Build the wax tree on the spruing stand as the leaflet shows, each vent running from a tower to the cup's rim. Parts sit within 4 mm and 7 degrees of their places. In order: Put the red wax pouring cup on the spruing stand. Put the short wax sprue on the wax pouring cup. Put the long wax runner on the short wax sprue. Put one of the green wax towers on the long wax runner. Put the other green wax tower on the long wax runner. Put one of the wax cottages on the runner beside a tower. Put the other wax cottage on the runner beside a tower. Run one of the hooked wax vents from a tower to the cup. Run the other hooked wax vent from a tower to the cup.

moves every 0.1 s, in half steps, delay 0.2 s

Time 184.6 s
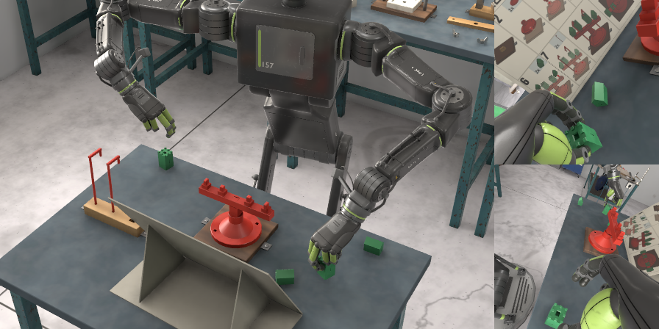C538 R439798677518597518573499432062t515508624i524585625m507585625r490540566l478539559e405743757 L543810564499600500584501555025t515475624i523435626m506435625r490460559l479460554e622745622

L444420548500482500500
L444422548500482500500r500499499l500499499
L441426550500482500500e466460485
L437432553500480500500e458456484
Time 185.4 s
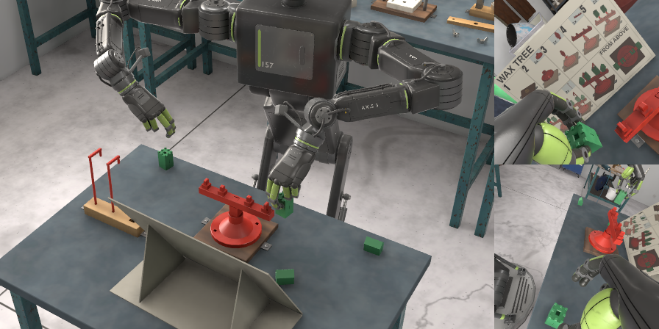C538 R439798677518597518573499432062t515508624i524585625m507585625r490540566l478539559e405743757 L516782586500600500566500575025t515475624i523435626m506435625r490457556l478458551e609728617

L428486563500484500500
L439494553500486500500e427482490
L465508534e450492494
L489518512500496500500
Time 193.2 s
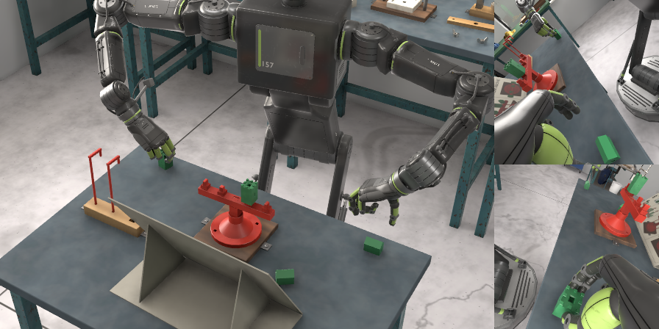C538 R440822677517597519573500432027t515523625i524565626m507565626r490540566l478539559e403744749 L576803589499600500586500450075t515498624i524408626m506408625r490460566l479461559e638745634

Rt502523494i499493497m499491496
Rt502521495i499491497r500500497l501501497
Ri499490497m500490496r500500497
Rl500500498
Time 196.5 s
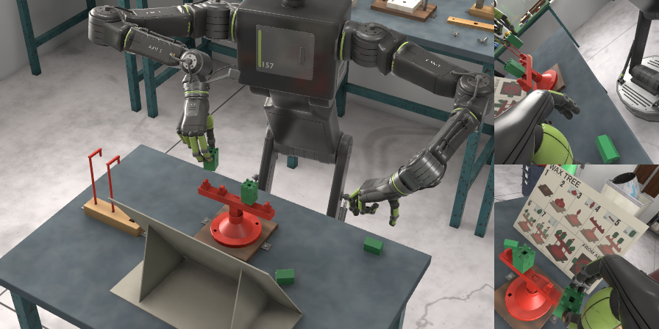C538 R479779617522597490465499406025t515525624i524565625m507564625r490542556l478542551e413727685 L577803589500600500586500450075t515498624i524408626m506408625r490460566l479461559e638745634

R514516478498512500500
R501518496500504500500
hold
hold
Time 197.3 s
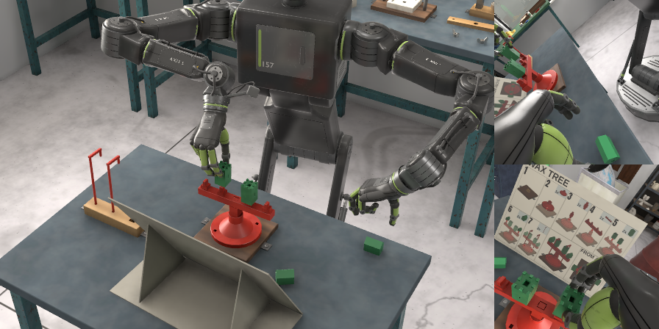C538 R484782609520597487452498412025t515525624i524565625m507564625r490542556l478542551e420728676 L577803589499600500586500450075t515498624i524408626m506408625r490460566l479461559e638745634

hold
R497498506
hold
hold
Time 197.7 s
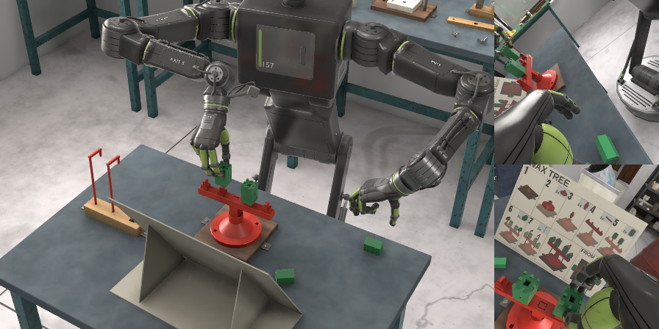C538 R484782609520597487452498412025t515525624i523565625m506565625r490543556l478542551e419728676 L577803589499600500586501450075t515498624i524408626m506408625r490460566l479461559e638745634

hold
R497502504497500495500
R495506503494498491500
R493510503492498488500
R491512504494498487500
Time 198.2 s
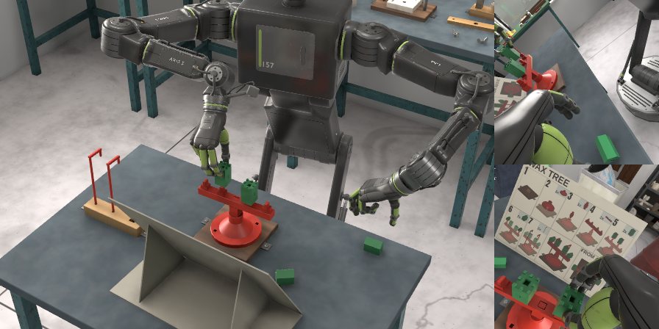C538 R484783609522597486452498412025t515525624i523565625m506565625r490543556l478542551e418729678 L577803589499600500586501450075t515498624i524408626m506408625r490460566l479461559e638745634

R493516503
R497518504498500498500
R502518502498500500500
R499522504
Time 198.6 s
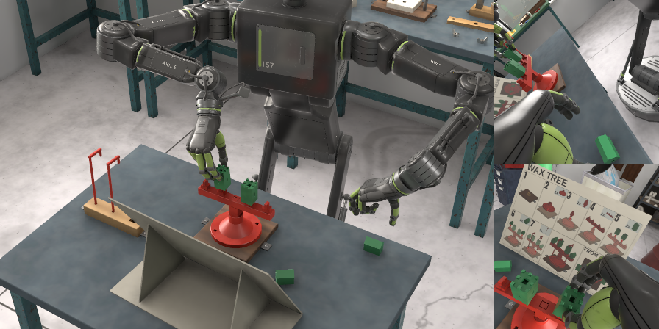C538 R483786609529594483453498412025t515525624i523565625m506565625r490543556l478542551e415733681 L576803589499600500586500450075t515498624i524408626m506408625r490460566l479461559e638745634

L498498502500500498500
hold
Rt499520494m500491497
hold
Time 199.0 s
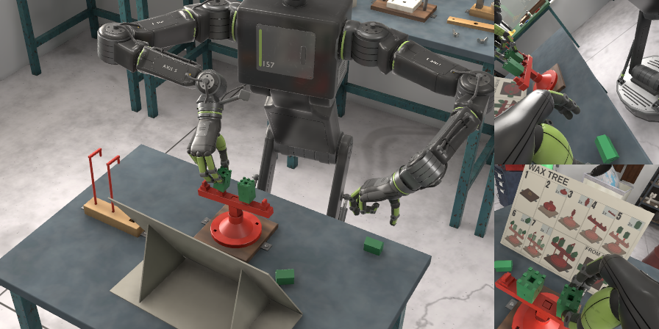C538 R483788609529594482453498412024t516525624i523565625m506564625r490543556l478542551e415735681 L577803589500600500586500450075t515498624i524408626m506408625r490460566l479461559e638745634

hold
R501498504
hold
hold
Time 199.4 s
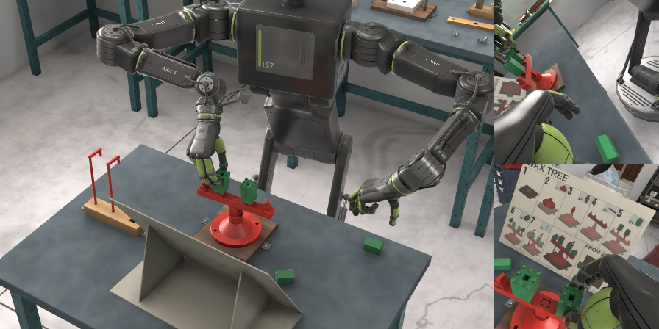C538 R483789609529594482453498412025t515525624i523565625m506565626r490543556l478542551e415735680 L577803589500600500586500450075t515498624i524408626m506408625r490460566l479461559e638745634

hold
R498504502e502494498
R498508502e502496498
R499508504e500506498
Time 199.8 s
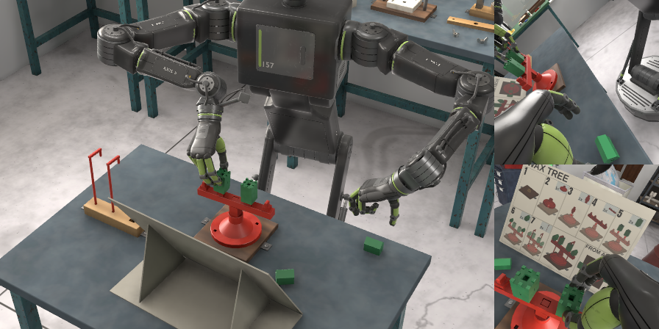C538 R483790609529594482453498412024t515525624i523565625m506565626r490543556l478542551e415735680 L576803589500600500586500450075t515498624i524408626m506408625r490460566l479461559e638745634

Re500506498
hold
hold
Rt500515496i499492498m500492497 L499510504
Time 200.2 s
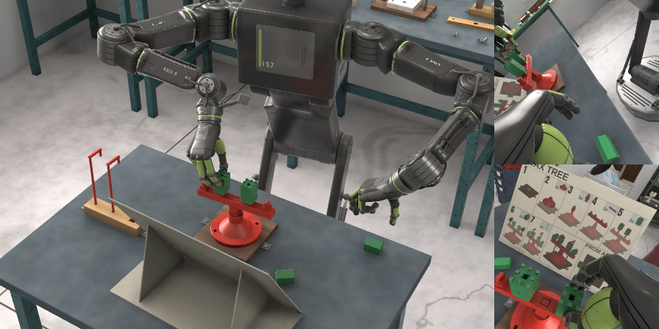C538 R483790609529594482453498412024t515525624i523565625m506565626r490543556l478542551e415735680 L577803589500600500586500450075t515498624i524408626m506408625r490460566l479461559e638745634

Rt500505499i500497499m500497499 L499526504
R500500502t500499500i500501500m500501500 L497542504
Rt500497500i500503500m500503500 L497550504
R502498502t500496500i500505500m500505500 L498542502
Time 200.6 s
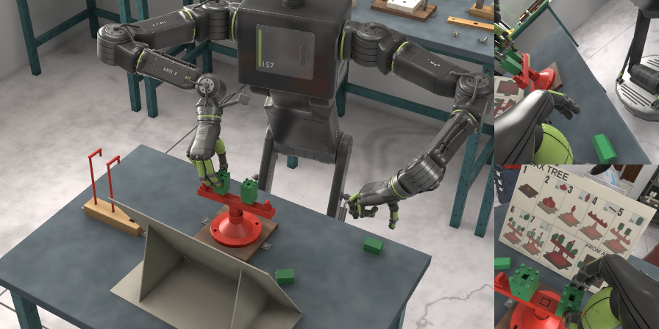C538 R483790609529594482453498412028t515523624i524566625m506566626r490543556l478542551e415735680 L576810590500600500586500450075t515498624i524408626m506408625r490460566l479461559e638747634

R501494504t500488500i500515500m500515499r500500503l500498503 L497526504
R499476504t500491500i500512500m500512499r500499504l500499503 L497512504
R495458503t500495500r500498507l501498505 L499502504
R491442504500506500500i500501500m500501500l501499502
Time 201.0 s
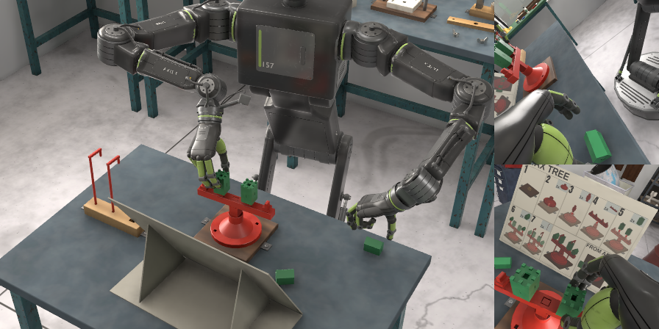C538 R483789609529594483453498412049t515514624i524578625m506578625r490542559l478541553e415734680 L576816589500600500586500450075t515498624i524408626m506408625r490460566l479461559e637749633

R480438508502514500500r500500503l500500502
R459454512506528501500r500500502l501499503e498466512
R438476514510540502500r500500502e498474512
R428484516510548502500l501499503e495480513
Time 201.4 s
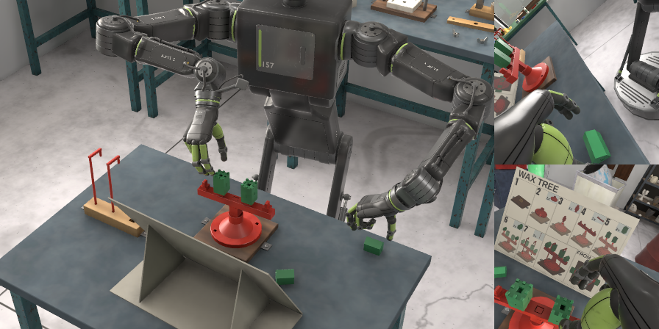C538 R478778611526595481443499418050t515514624i524579625m507579625r490541564l478540556e415728683 L576816589500600500586500450075t515498624i524408626m506408625r490460566l479461559e637749633

R423486520512552502500r500500501
R421486519512554502500
R421486519512556502500
R421486519512556502500
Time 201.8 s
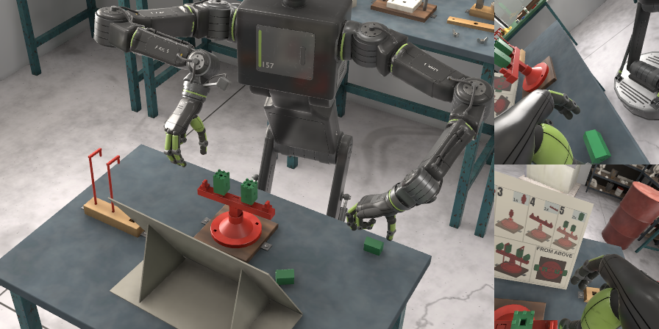C538 R460775614517597480414505449050t515514624i524579625m507579625r490541566l479539559e414724686 L576816589500600500586500450075t515498624i524408626m506408625r490460566l479461559e637749633

R419486517512554502500
R419486517512554502500e502488502
R421486517512554502500e506476501
R421484517512554502500e509464504
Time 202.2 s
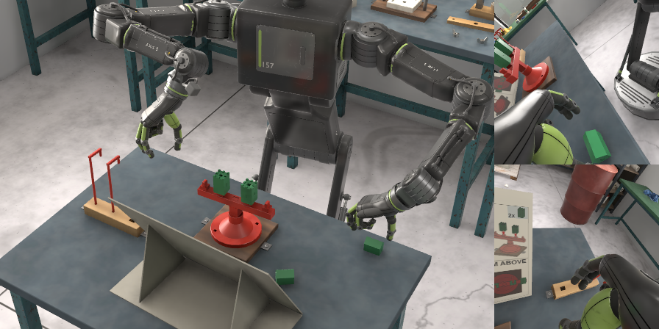C538 R442772618508598484401506488050t515514624i524579625m507579625r490541566l479539559e413723687 L576816589500600500586500450075t515498624i524408626m506408625r490460566l479461559e637749633

R421486517512554502500e514460501
R423486518511554504500e519458498
R426486516511552504500e520464494
R434486514510544502500e518474491
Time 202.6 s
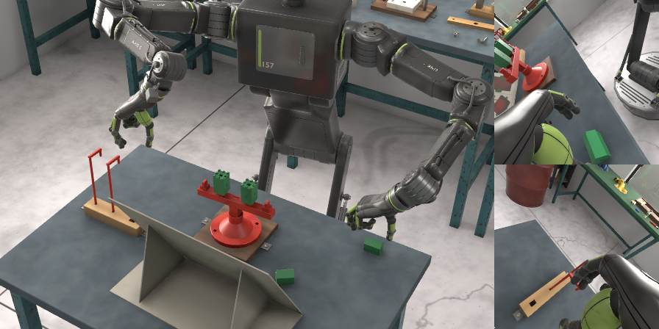C538 R427770621502599490403504524050t515514624i524579625m507579625r490541566l479539559e416714688 L576816589500600500586500450075t515498624i524408626m506408625r490460566l479461559e637749633

R445488512508536502500e512488490
R461492511506526501500
R476496508502516500500
R489498504502508502500
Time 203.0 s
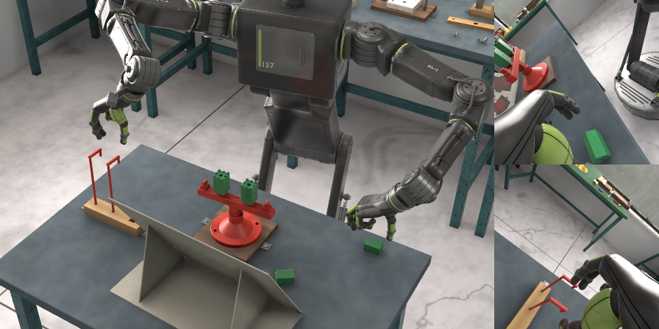C538 R415767623499600496413501550050t515514624i524579625m507579625r490541566l479539559e418711686 L576816589500600500586500450075t515498624i524408626m506408625r490460566l479461559e637749633

R495498503
hold
hold
hold
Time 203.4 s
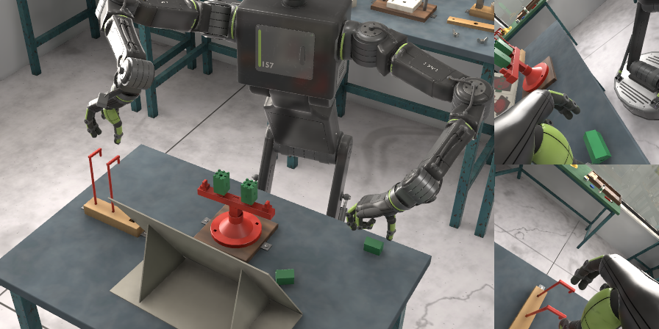C538 R413767623498600497415500553050t515514624i524579625m507579625r490541566l479539559e418711686 L576816589500600500586500450075t515498624i524408626m506408625r490460566l479461559e637749633

hold
L497496504
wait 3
L504512499t500495500i500504500m500505500
L509526496500498502500
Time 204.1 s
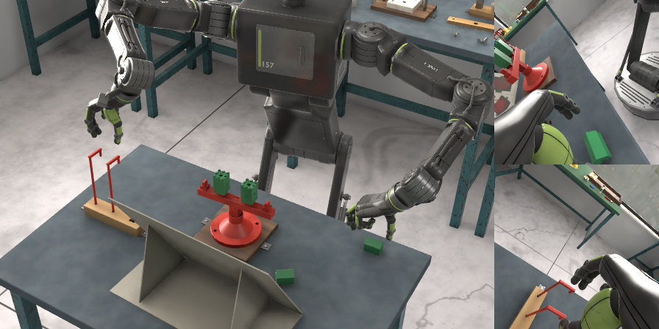C538 R413767623498600496415500553050t515514624i524579625m507579625r490541566l479539559e418711686 L576816590500600500586500450074t515498624i524409626m506409625r490460566l479461559e637749633

L507534497t500495500i500504500m500505500
L502534498t500496500i500504500m500505500
L500532502t500496500i500504500m500505500
L499526504t500496500i500504500m500505500
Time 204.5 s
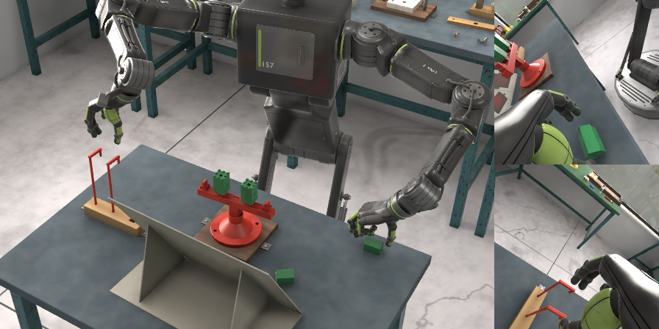C538 R414767623498600496415500553050t515514624i524579625m507579625r490541566l479539559e418711686 L577823588499600500587501451064t515493624i524413626m506414625r490460566l479461559e636752632

L499514504t500496500i500504500m500505500
L500502502t500496500i500504500m500505500
Lt500496500i500505500m500505500
Lt500496500i500505500m500505500
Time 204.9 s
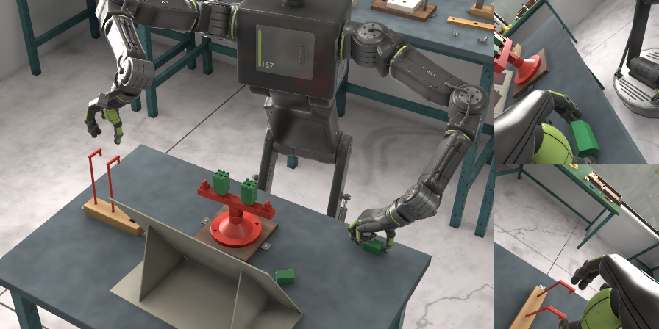C538 R413767623498600496415500553050t515514624i524579625m507579625r490541566l479539559e418711686 L577826588499600500587501451052t515487624i524419626m506422626r490460566l479461559e635753632

Lt500496500i500505500m500505500
L500498502t500496500i500505500m500505500
Lt500496500i500506500m500505500
Lt500496500i500506500m500505500
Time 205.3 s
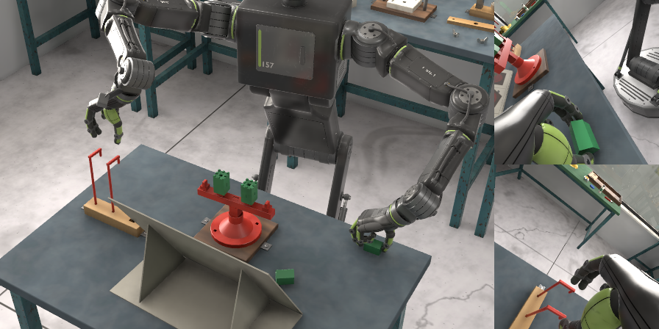C538 R413767623498600496415500553050t515514624i524579625m507579625r490541566l479539559e418711686 L577827588499600500587501451041t515483624i524426626m506428626r490460566l479461559e635753632

Lt500501500i500506500m501500500
Lt500497499i500502499m500502499
Lt500488498i499504499m500505498r500500498l500500499
Lt501480496i499506498m500509497r500500497l500500497
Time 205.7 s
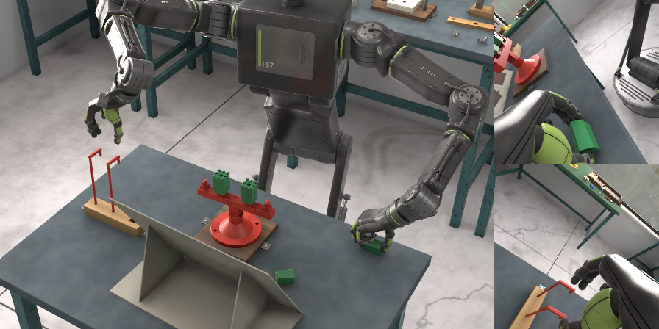C538 R413767623498600496415500553050t515514624i524579625m507579625r490541566l479539559e418711686 L577827588499600500587501451039t515484624i524429625m506429625r490460566l479461559e635753632

L500494502t501479496i499509498m500510497
L498476502i499510498r500500497l501500497
L494458501500496500500r500500497e502482498
L473452495498482500500l501499498e502480498
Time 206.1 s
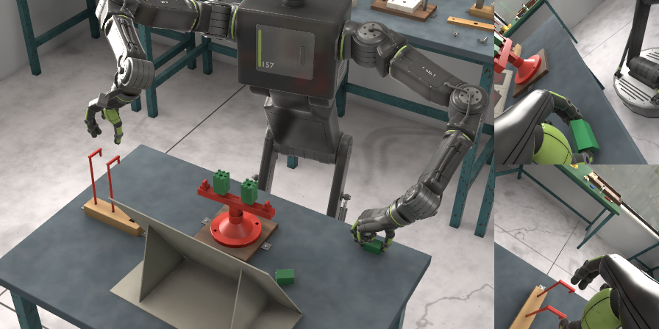C538 R414767623498600497415500553050t515514624i524579625m507579625r490541566l479539559e418711686 L577824588499600500587501451037t515481624i524430625m507429625r490460562l479461556e635753632

L449454490498466500500r500500497l500500498e499484496
L430456484500454500500e492486490
L420454482500446500500r500499497l500500498
L414452481500442500500
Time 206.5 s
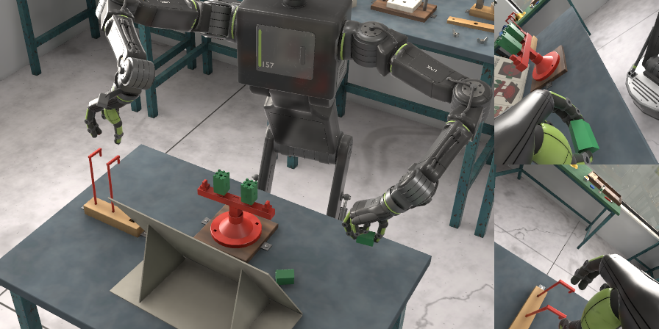C538 R414767623498600497415500553050t515514624i524579625m507579625r490541566l479539559e418711686 L568815586500600500596500471037t515481624i524430625m507430625r490460560l479460554e636749632

L414452483500442500500
L416452490498444500500t502480496r500499498l500499499
L417452498498444500500e474468477
L419452507500442502500e466458475
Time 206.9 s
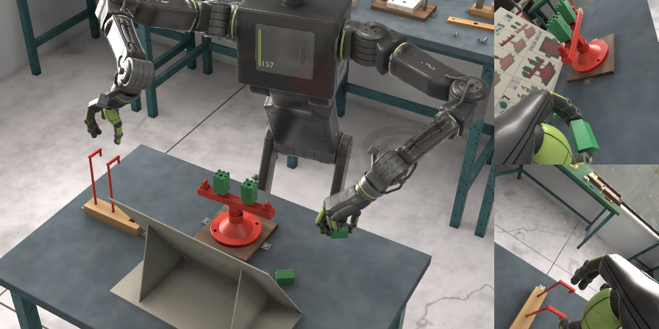C538 R413767623498600497415500553050t515514624i524579625m507579625r490541566l479539559e418711686 L550806582500600500599500513037t515481624i524430625m507430625r490459558l479460552e632744628

L422452513500444502500r500499499l500499499e464464475
L422454522500444500500e453468470
L421454527500444500500e439468466
L422454532498444500500e431466466
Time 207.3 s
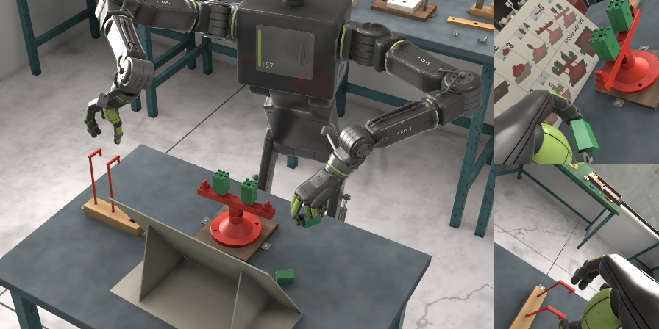C538 R413767623498600496415500553050t515514624i524579625m507579625r490541566l479539559e418711686 L532796584500600501586500552037t515481624i524430625m507430625r490458556l478458551e624736623

L422452532498444502500
L431456531500448502500
L440462525500456502500
L462488517500472500500
